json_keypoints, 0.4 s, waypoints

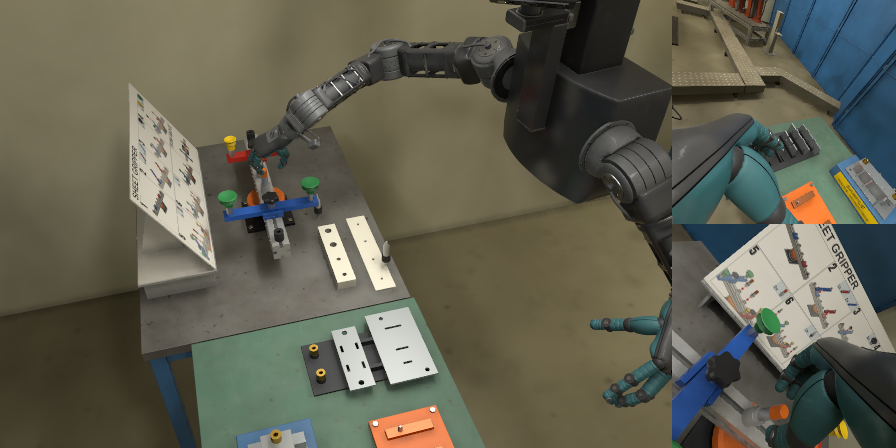R 599 -405 219, -5 -34 -94, 99 -13 0, 38, tips 15 21 124, 24 73 125, 6 74 125, -10 40 66. L 327 542 403, 64 -45 -62, -40 -89 24, 96, tips 15 12 123, 21 -106 124, 4 -106 125, -13 -107 122. Base. Camera 908 959 1202, -26 -71 -65, -93 36 -3
{"right": {"points": [604.8, -364.2, 332.1, 570.4, -400.8, 219.4, 627.7, -408.6, 219.2], "thumb": [14.5, 20.6, 124.1], "index": [24.1, 73.2, 125.4], "middle": [6.1, 73.6, 125.2], "ring": [-9.7, 40.2, 66.1]}, "left": {"points": [251.0, 596.8, 478.1, 304.0, 490.9, 417.0, 350.4, 593.6, 389.3], "thumb": [15.0, 12.0, 123.1], "index": [21.1, -105.7, 124.2], "middle": [4.0, -106.2, 125.3], "ring": [-12.6, -106.9, 121.5]}, "base": [0.0, 0.0, 0.000]}

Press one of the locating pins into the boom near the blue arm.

{"right": {"points": [516.5, -245.9, 339.9, 484.2, -263.2, 222.0, 541.0, -273.3, 222.0], "thumb": [14.7, 20.4, 124.1], "index": [24.0, 72.7, 125.4], "middle": [6.1, 73.6, 125.1], "ring": [-9.8, 40.7, 66.0]}, "left": {"points": [251.0, 597.0, 478.2, 304.0, 491.1, 417.0, 350.3, 593.8, 389.4]}, "base": [0.0, -0.1, 0.000]}
